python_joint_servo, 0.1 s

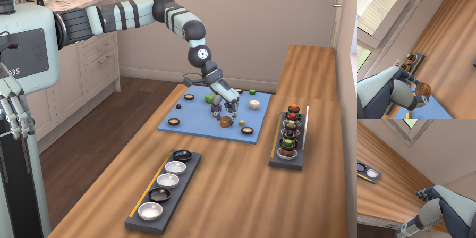R joints 151 43 51 109 64 -9 -28, 511 -234 285, 0 0 -100, 100 0 0, 81, tips 13 -10 103, 18 89 104, 3 90 105, -11 90 102. L joints 109 67 66 98 54 19 -49, 545 392 81, 0 0 -100, -97 -24 0, 17, tips 13 -18 104, 13 -59 105, 5 -37 58, -8 -35 52. Torso joints 754. Base. Camera 1221 -558 639, -61 66 -43, 74 67 0
right.servo_j([2.630, 0.750, 0.892, 1.906, 1.111, -0.158, -0.481])
right.gripper.move(0.081)
right.move_thumb(0.013, -0.010, 0.103)
right.move_index(0.018, 0.089, 0.104)
right.move_middle(0.003, 0.090, 0.105)
right.move_ring(-0.011, 0.090, 0.102)
left.servo_j([1.900, 1.169, 1.144, 1.715, 0.951, 0.337, -0.862])
left.gripper.move(0.017)
left.move_thumb(0.013, -0.018, 0.104)
left.move_index(0.013, -0.059, 0.105)
left.move_middle(0.005, -0.037, 0.058)
left.move_ring(-0.008, -0.035, 0.052)
torso.move(0.754)
base.move(0.000, 0.000, 0.000)

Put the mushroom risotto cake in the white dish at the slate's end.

right.servo_j([2.630, 0.752, 0.892, 1.907, 1.111, -0.158, -0.482])
left.servo_j([1.887, 1.047, 1.145, 1.740, 0.965, 0.361, -0.757])
left.gripper.move(0.003)
left.move_thumb(0.013, -0.022, 0.104)
left.move_index(0.014, -0.055, 0.105)
left.move_middle(0.005, -0.037, 0.059)
